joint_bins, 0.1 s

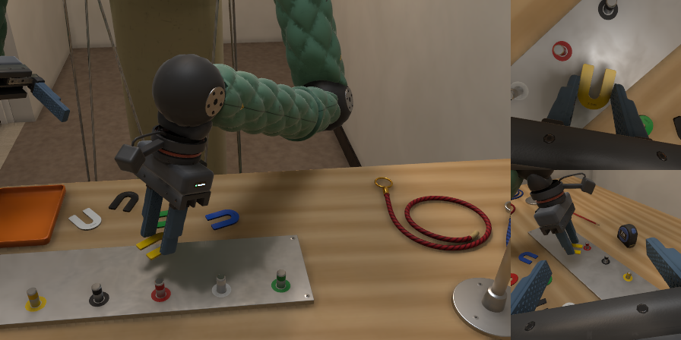R joints -5 20 -20 133 -133 51 -43, 570 -20 197, 56 78 -28, 82 -49 29, 110. L joints 7 18 -16 120 27 -101 166, 632 169 57, 23 -21 -95, -67 -75 0, 37. Torso joints 762. Camera 1155 351 532, -82 -8 -56, -10 99 1

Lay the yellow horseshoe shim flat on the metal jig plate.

128 128 128 128 128 128 128 255 128 118 131 124 118 128 127 63 129
